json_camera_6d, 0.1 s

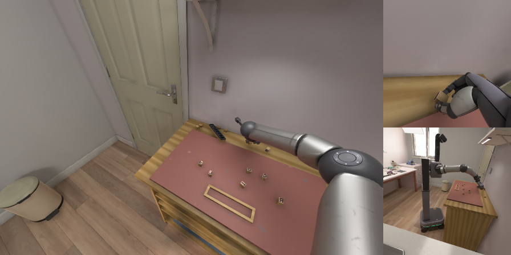R 314 74 717, -7 50 86, 98 -13 15, 9, tips 13 23 104, 13 53 105, 5 37 58, -8 35 51. Base. Head 0 40. Camera 1442, 0 -76 -64
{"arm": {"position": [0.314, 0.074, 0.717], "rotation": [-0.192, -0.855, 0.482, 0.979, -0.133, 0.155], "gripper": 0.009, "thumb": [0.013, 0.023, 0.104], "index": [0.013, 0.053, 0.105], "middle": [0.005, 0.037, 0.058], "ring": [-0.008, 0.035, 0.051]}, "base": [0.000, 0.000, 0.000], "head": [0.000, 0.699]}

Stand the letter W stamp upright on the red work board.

{"arm": {"position": [0.278, 0.086, 0.700], "rotation": [-0.362, -0.821, 0.441, 0.923, -0.249, 0.294], "gripper": 0.000, "thumb": [0.013, 0.028, 0.104], "index": [0.013, 0.049, 0.105], "middle": [0.005, 0.037, 0.059], "ring": [-0.009, 0.034, 0.052]}, "base": [0.000, 0.000, 0.000], "head": [0.001, 0.700]}
